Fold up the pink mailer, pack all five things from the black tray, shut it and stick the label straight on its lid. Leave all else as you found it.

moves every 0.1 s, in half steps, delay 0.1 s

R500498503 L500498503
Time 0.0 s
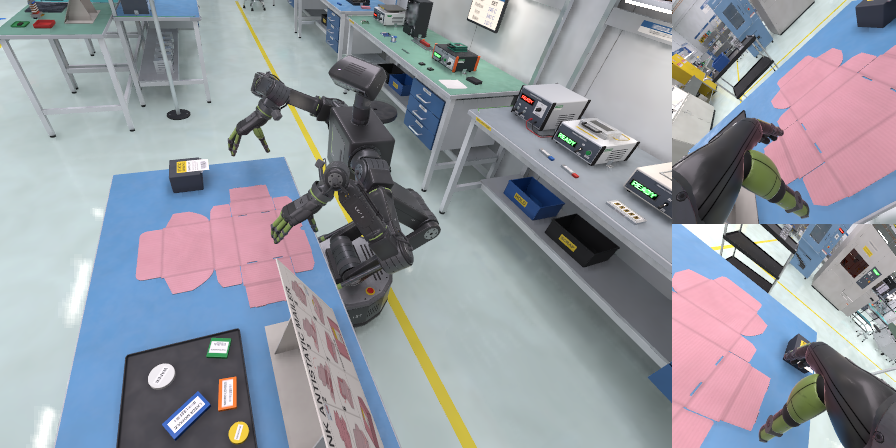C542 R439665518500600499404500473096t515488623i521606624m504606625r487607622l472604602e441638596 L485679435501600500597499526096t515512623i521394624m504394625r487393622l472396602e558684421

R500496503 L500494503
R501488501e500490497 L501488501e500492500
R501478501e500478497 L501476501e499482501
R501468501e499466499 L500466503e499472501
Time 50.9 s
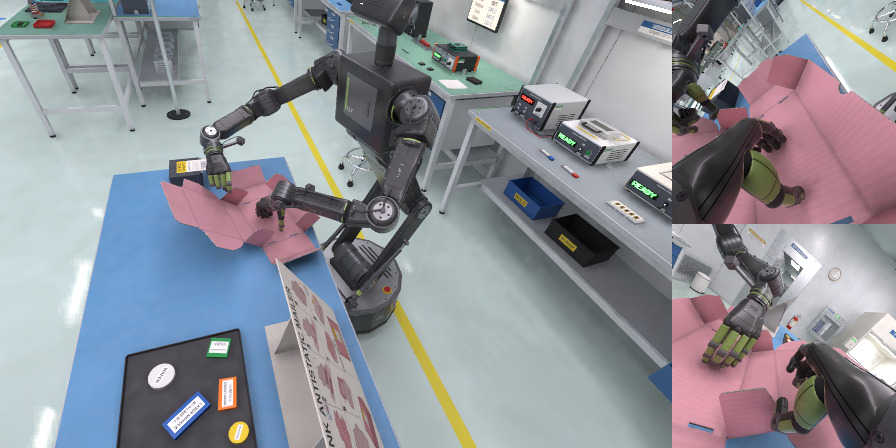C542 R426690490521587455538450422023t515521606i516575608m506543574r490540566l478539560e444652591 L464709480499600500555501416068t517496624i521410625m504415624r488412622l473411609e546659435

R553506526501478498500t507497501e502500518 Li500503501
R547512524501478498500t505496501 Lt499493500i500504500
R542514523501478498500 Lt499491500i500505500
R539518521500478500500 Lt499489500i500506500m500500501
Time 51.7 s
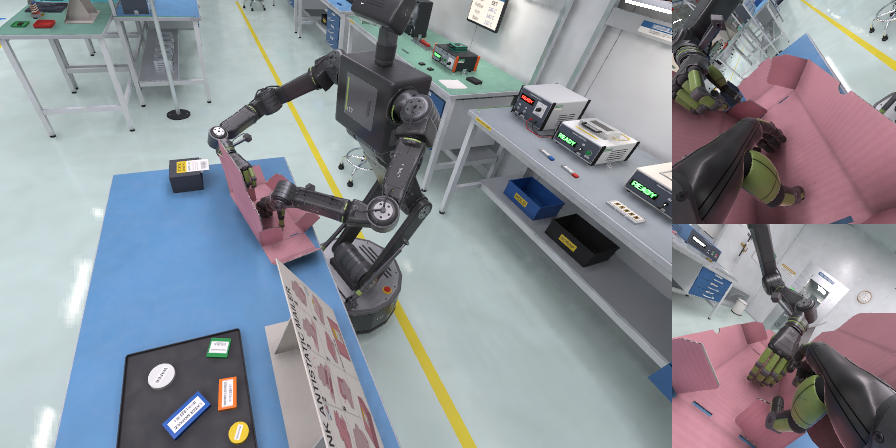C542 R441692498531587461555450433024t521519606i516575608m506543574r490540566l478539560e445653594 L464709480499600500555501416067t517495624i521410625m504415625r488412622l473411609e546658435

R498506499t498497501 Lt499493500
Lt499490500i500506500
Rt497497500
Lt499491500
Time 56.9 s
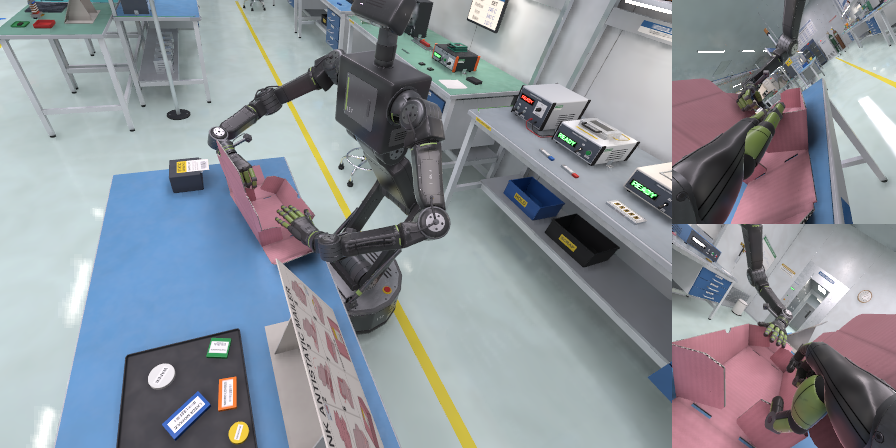C542 R441692497531587462555450433025t520518606i516575608m506543574r490540566l478539560e445653594 L484708461470586541550551430028t557395571i527358598m504346602r482356598l461379588e579664434

L471510482494498501500t497501504i500499499
L473512483493498503500
L476514485
L481516489498498499500t499502505
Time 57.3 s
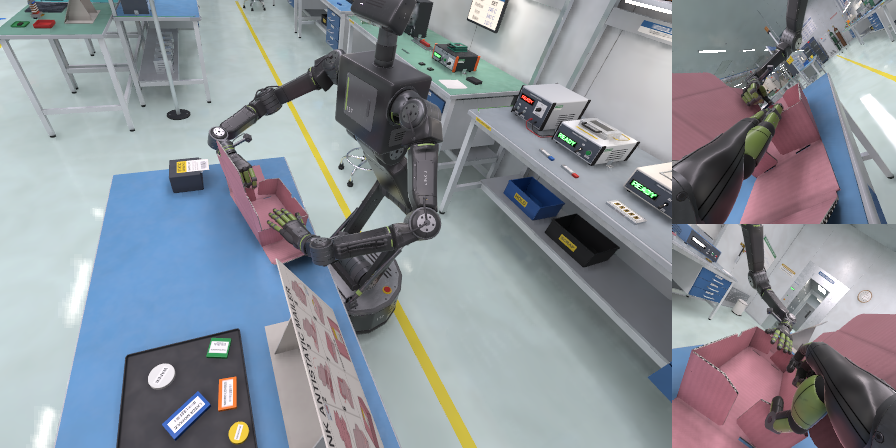C542 R441692497531587462555450433025t520519606i516575608m506543574r490540566l478539560e445653594 L478709458468586540550551430028t554394572i527357597m504346602r482356598l461379588e574665434

Rt499495500 L486520492501502496500t500503505
L493524500503506492500t500503505l499498497
L501530506505508486500t499503504
L503534510506508485500t501503504l498500498
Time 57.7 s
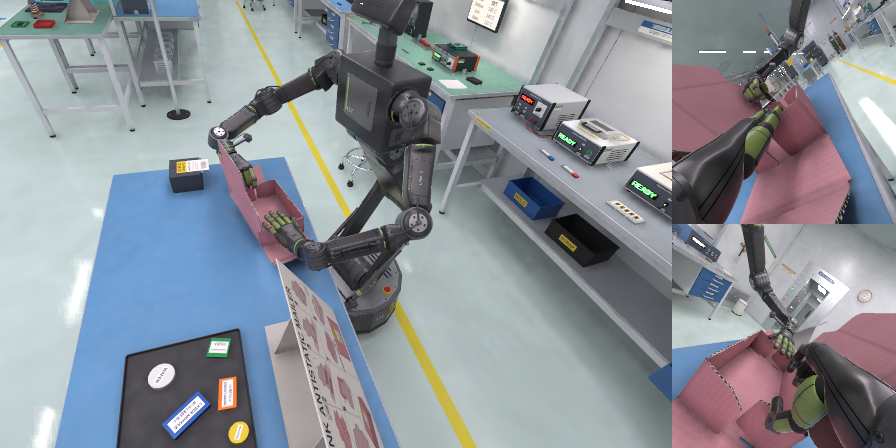C542 R441692497531587462555450433026t520518606i516575608m506543574r490540566l478539560e445653594 L476711457472585544549552430028t552395574i527357597m504346602r482356598l462376584e568666435

L504536508503506485500t503503504l498503503
Lt502503504l497504503
L505534504499500487500t505504504l497504503
R495508496t498495499 Ll496505504
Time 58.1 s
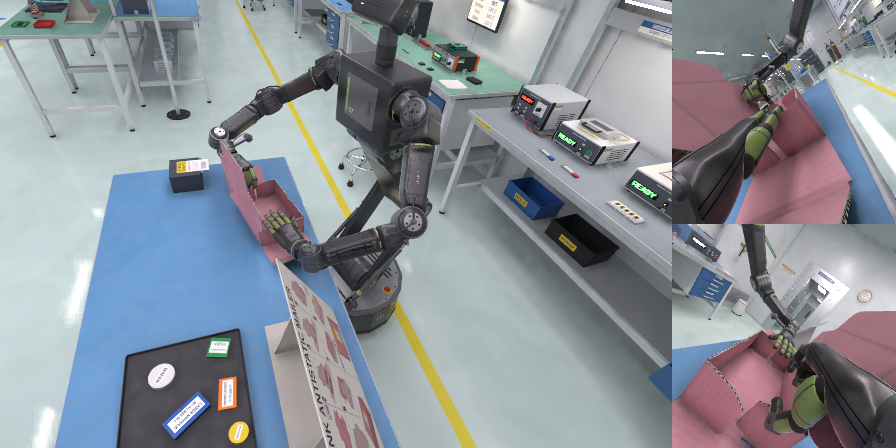C542 R441692497531587461555450433026t521518607i516575608m506543574r490540566l478539560e445653594 L476711458475585547548553430028t553395574i527357597m504346602r482356598l462374582e565666436

Lt506505504l496505504
R496502499 Lt503504504l495505503
R496484502 Lt504504504
R497464508502504501500 Lt507505504l495504502
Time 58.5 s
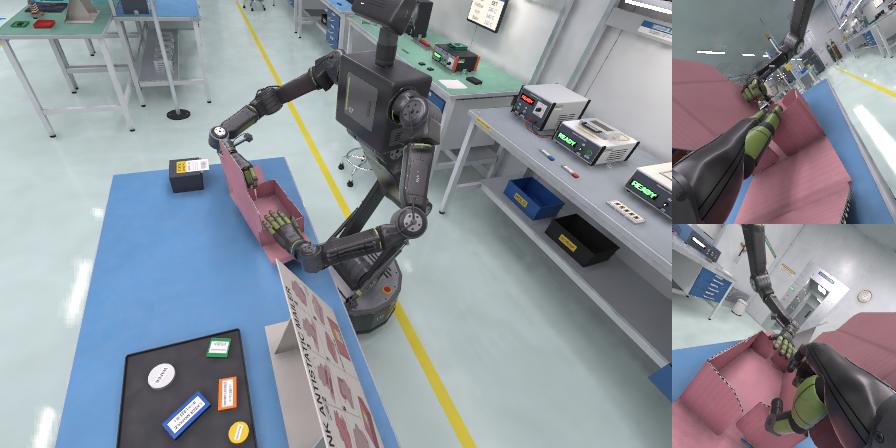C542 R441690498531587462555451433029t519515607i516575608m506543574r490540566l478539560e445653595 L476711458475585547549553431028t553394573i527357597m504346602r482356598l459376582e565666436

R505454531510512507500t499500499 Lt507506505l498505503
R514458549515518511500t498504499e494454580 Ll499502503
R514472549513518509500 Lt504505505r500501502
R510484534511512505500 Lt504506506l500502503
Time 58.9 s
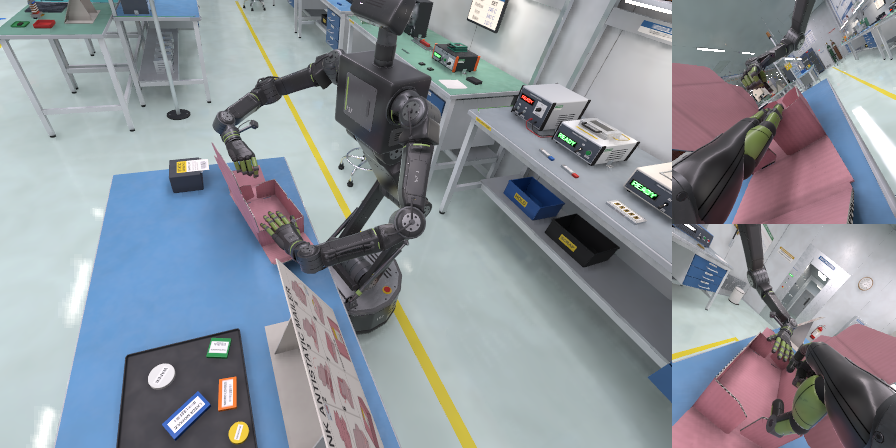C542 R442682506521592466550460423026t517518606i516575608m506543574r490540566l478539560e444645609 L476712458476585547550552431029t555395573i527357597m504346602r482354596l457375581e565666436

R506492516506506502500 Lt503506506l500503505
Rt499501500 Lt504506507l501503505
Ll501503505
Lr499502502
Lr499502502l501505507
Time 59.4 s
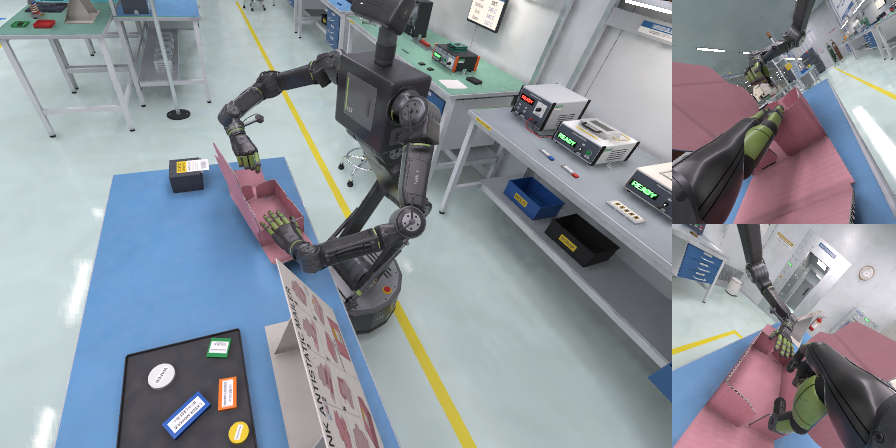C542 R443681509519593468548463421025t516519606i516575608m506543574r490540566l478539560e444643611 L475711458476585547550553431030t555396574i527357597m504346602r483355597l459375582e565666436

Lt505505506r499501501l501506507
R500500500 Lr499501501
R500502500 Lt504505506l500505506
Ll499505505
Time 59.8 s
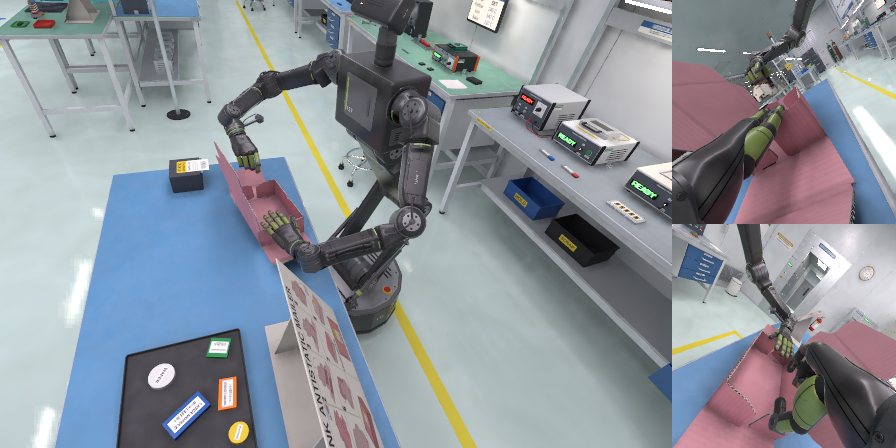C542 R443682509520593468548462421025t516519606i516575608m506543574r490540566l478539560e444643612 L476711458476585548550553431029t556396574i527357597m504346602r482356598l460376584e565666436

Lt504506506
Lt505506506l499504505
Lr500500499l499502503
Rt501499501i500501502m500500501 Lr500499499l499503504
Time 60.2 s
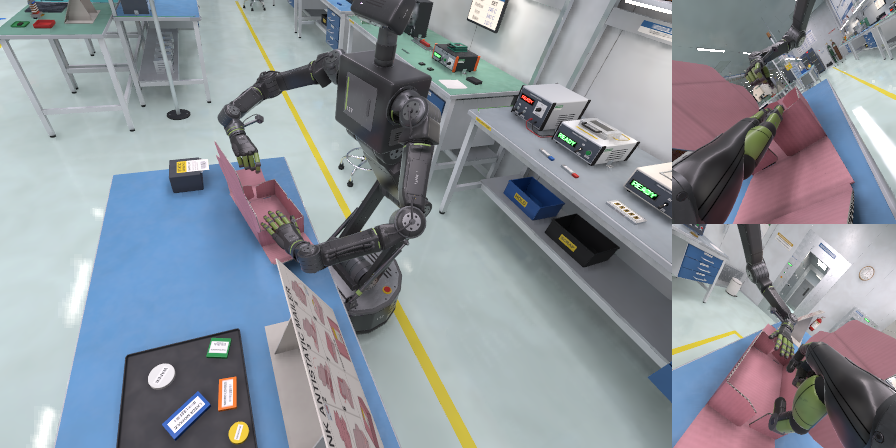C542 R443682509520593468548462421025t516519606i516575608m506543574r490540566l478539560e444643612 L476711458476585548550553431029t556396574i527357597m504346602r482356598l460375582e565666436

R501498498t502495510i500508511m500501514r500500503l501500501 Lt505506506l499505506
Rt502485516i501520516m498514535r499503528l502498516
Rt500475515i503525513m498545547r496531552l499512540 Ll500506507
Rt499476508i505520505m498554536r496559549l493544546 Lt504506506
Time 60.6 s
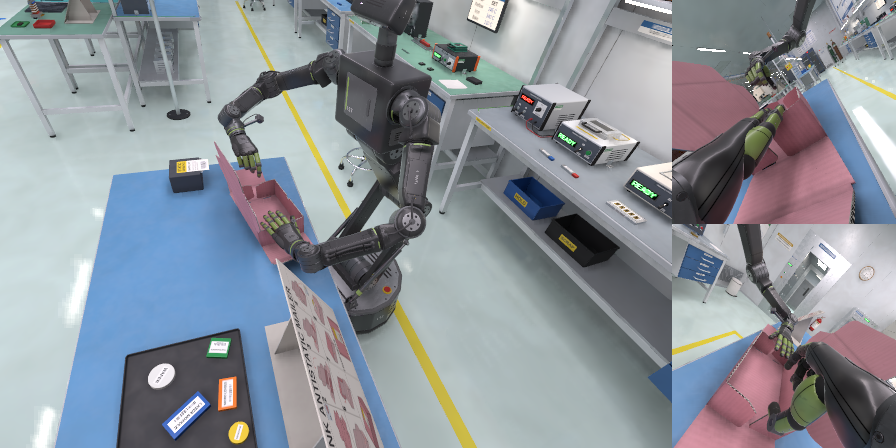C542 R443682509520593468548462421056t518505622i517595624m504557610r489543596l480537578e444643612 L475711458476585548550553431030t556396574i527357597m504346602r482355597l460375583e565666436

Rt500484501i504510500m500544515r499558527l492563526 Ll500506508
Rt498494499i502504499m500525501r501538504l494550504 Ll499506508
Rt498497499m500512499r501516498l499524494 Lt505506505l499508509
Rm500506500r500508499l501508497 Lt504505504l499507509
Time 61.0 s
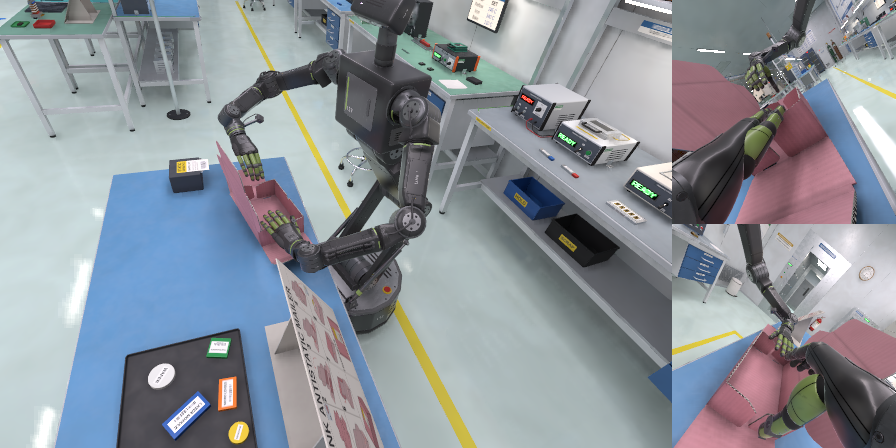C542 R443682509519593468548462421096t516489623i521605624m504604625r488603622l472599605e444643612 L475711458475585547549553431030t555397576i527357597m504346602r482355597l461375583e565666436

R497500500t499507501i500496501m500494500r500496500l501488504 Ll498507508
R488502521t500517501i500488501m500487500r500488500l500486505 Lt506505504
R477502545498500499500i500488501m500488500r500489500l500496502 Lt505504504l498509509
R468502565t500512500i501492499m500487500r500490499l500493501
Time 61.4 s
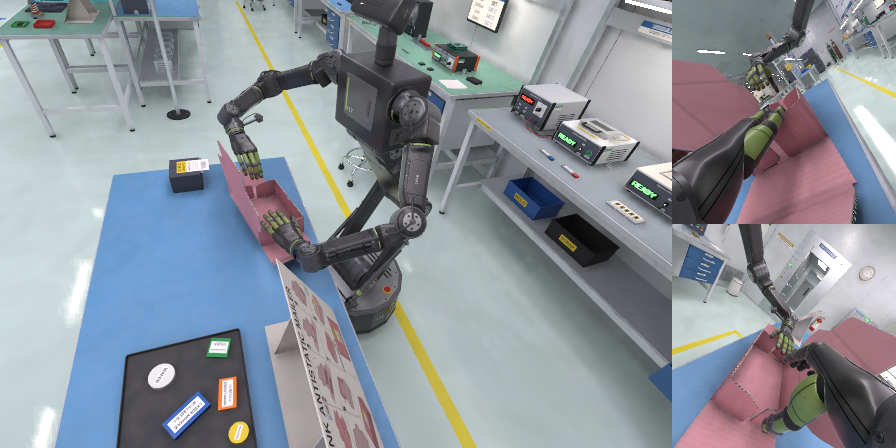C542 R440682514520592467548462421076t515503624i520594626m504594625r488595622l472590608e446643615 L475711458475585547549553431030t555397575i527357597m504346602r482355598l461376584e565666436

R464502575498500499500t500513500i501492499m500488500r500489500l500492501 Lt505504503l497508508
R460502580498500499500t500508500i500490499m500488500r500488500l500491501 Lt504504503l497507507
R460504577498500499500t500506500i500488500m500495500r500489500l500496500
R464514570498500499500t500503500i500494500m500495500r500495500e512484531 Ll498507507
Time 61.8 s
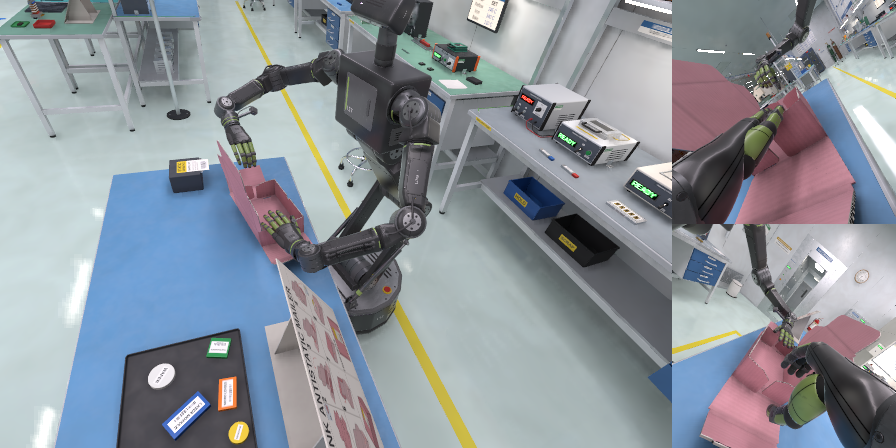C542 R432683531520592466548460422054t515513624i521582625m504581625r488582622l472582609e450640625 L475711458475585547549553431030t554396575i527357597m504346602r482355598l460377585e565666436

R470526559t500501500i500499500m500499500r500497500 Lt506504503
R479540536t500510499i500496500m500496500 Lt505504503
R492550511501500498500t500502500i500498500m500499500
R501554498t500510499i500493500m500497500 Lt505504503
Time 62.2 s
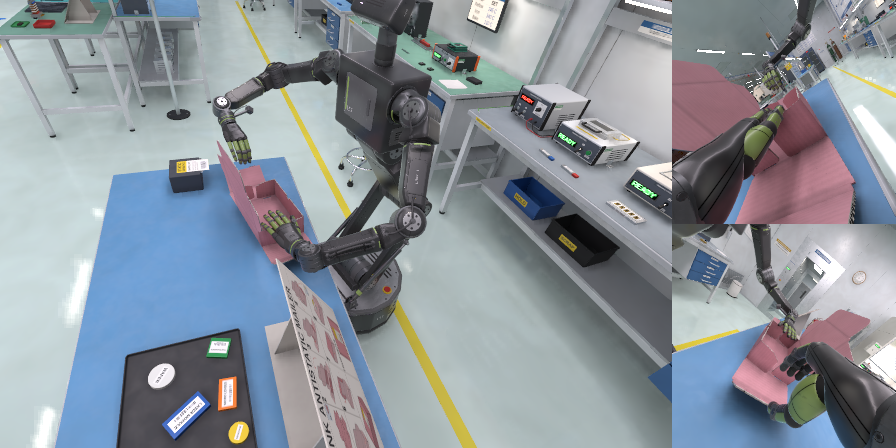C542 R428691540521591465547459422043t515519624i521578625m504578625r488579622l472581609e451641627 L475711458475585547549553431030t554396574i527357597m504346602r482355598l460378586e565666436

R503550492500500500500t500496500i500501500m500500501 Ll498506506
R504546491i500501500m500501500 Lt504504504
R507544487m500501500 Lt503503504
R508538481 Lt502503504
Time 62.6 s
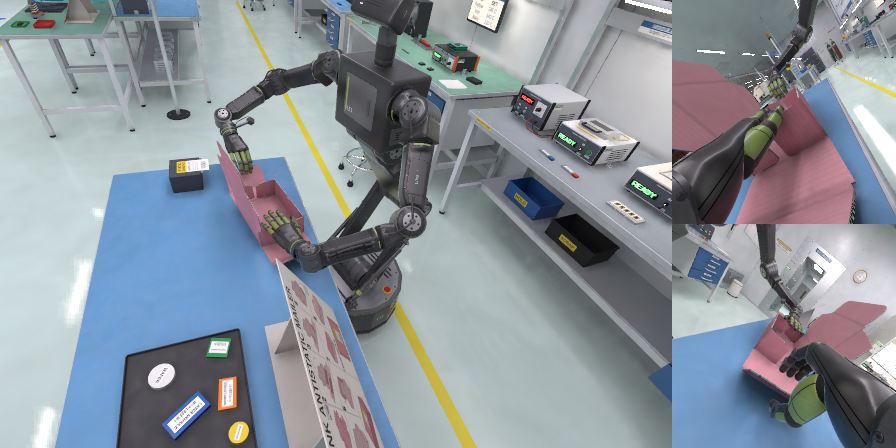C542 R429701539521591465547459422047t515516624i521578625m504579625r488579622l472581609e452646624 L475711458475585547549553431030t554396574i527357597m504346602r482355598l460378586e565666436

R512532477 Lt501503504
R517520470e495508486 Lt499502504
R519508467 Ll499506506
R518500464 Lt500502504
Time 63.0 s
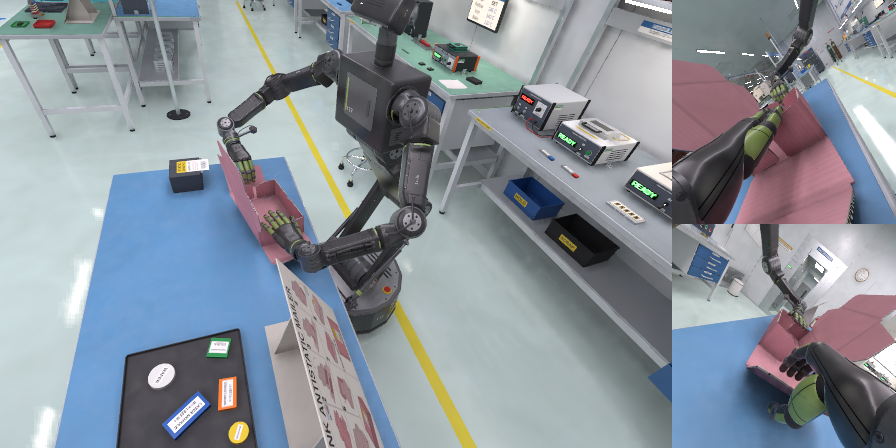C542 R432706533521591465547459422047t515516624i521578625m504579625r488579622l472581609e451648621 L476711458475585547549553430029t552395574i527357597m504346602r482355598l460378586e565666436

R521498464 Lt498502504
R518490468503500502500
R515478472506500505500t500500501
R511470478511500505500 Lt499502504
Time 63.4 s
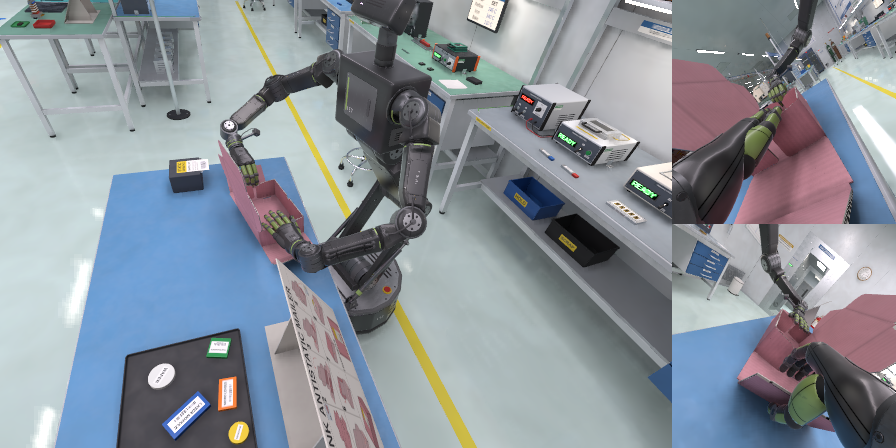C542 R436704527519593467548462421050t515513624i521578625m504579625r488579622l472581609e451648619 L476711458475585547549553430028t551395574i527357597m504346602r482355598l460378586e565666436

R510466480514500508500 Lt498502504
R512466477517500510500
R514466473519500511500t500506500 Ll500505505
R517468470519500511500t500507499 Lt498502505
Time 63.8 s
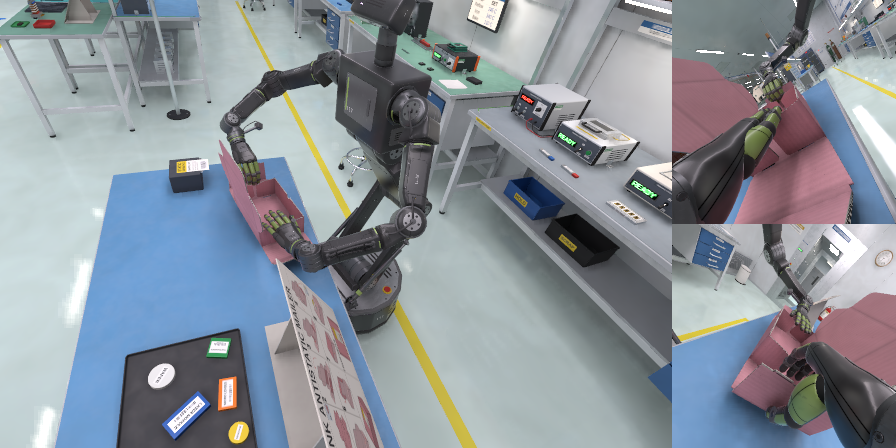C542 R438697523512597479550476417053t515510625i521578625m504579625r488579622l472581609e447643618 L476711458475585547549553430028t551395574i527357597m504346602r482355598l460378586e565666436

R519470467519500511500t500508499 Ll500505505
R521474464517500510500t500509499 Ll499505506
R522478459516500509500t500506500r500497500l500497500 Lt499503505l499505506
R524482460513498507500t500507500i500497500m500498500r500494500l500494500e480486459 Lt500504505l499505506
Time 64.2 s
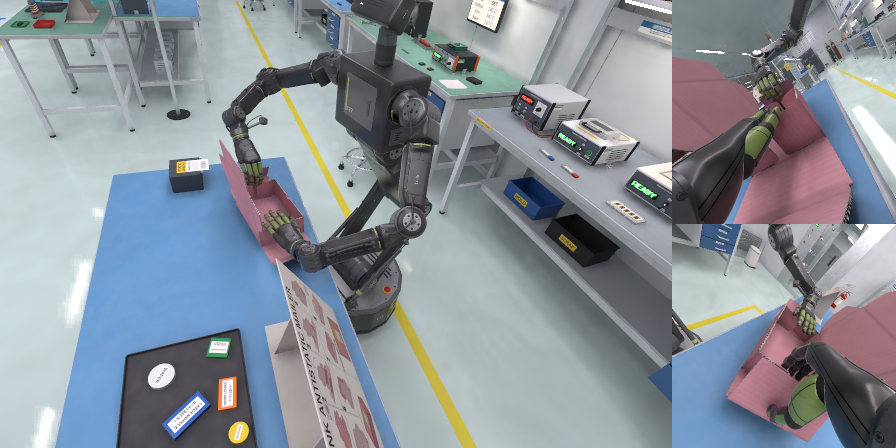C542 R442691517504600492551491415050t515513624i521578625m504579625r488579622l472581609e443640611 L476711459475585547549553430028t550394574i527357597m504346602r482355598l460377585e565666436

R522482462509498504500t500503500i500501500m500499500r499500500l500501500 Lt501504505l499505506
R510470480503500500500i500501500m500501500r500502500l500503500 Lt502504505
R496454502494500495500t501503500m500501500
R486438519486500492500 Lt501503504l498508508
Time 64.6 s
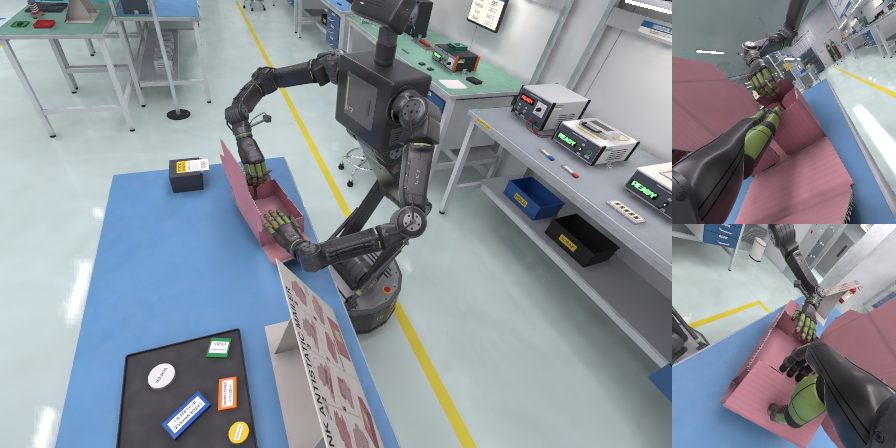C542 R444684513504600494552493415048t515515624i521578625m504579625r488578622l472581609e441637608 L475711458475585547548553430028t550395575i527357597m504346602r482355598l461375583e565666436

R482430529483500490500 Ll498508509
R477448545484500488500
R472472563482500487500t500500499 Lt501503504l497505505
R467492573479500488500t500499500
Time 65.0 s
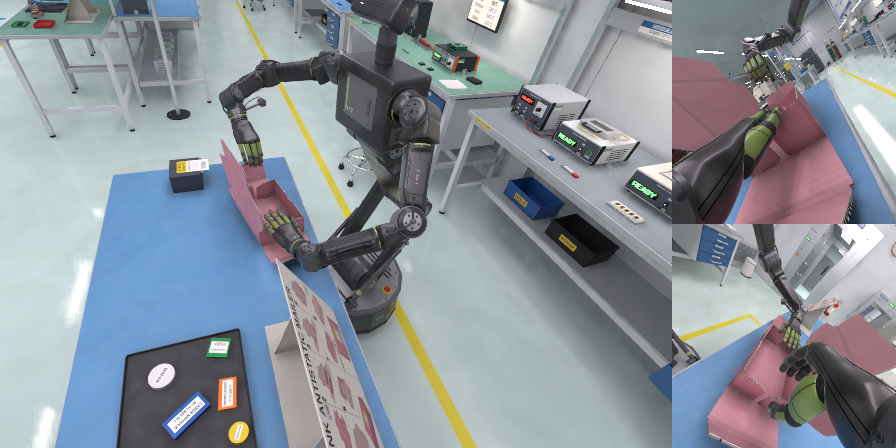C542 R440673523511597481551478417046t515517624i521578625m504579625r488578622l472581609e444634620 L476711458475585546548553430028t549395575i527357597m504346602r482355598l461375584e565666436

R468502575481500489500 Lt501502504l497507507
R473506565485500489500 Lt502503503l497507507
R478506551489500492500 Lt501502503l497506506
R486504527494500495500 Ll496507506
